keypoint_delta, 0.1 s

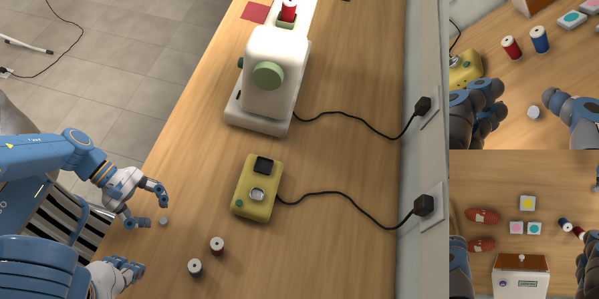R -161 499 44, 0 100 0, 32 0 95, 115, tips 0 -72 116, 15 70 117, -15 70 117. L -158 685 274, 75 50 -43, -62 32 -72, 36, tips 0 30 116, 15 -29 117, -15 -29 117. Camera 766, 1 84 54, 100 -1 0

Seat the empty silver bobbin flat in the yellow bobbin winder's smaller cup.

R500500500 L510523501505498504496503494t500497500i500504500m500503500
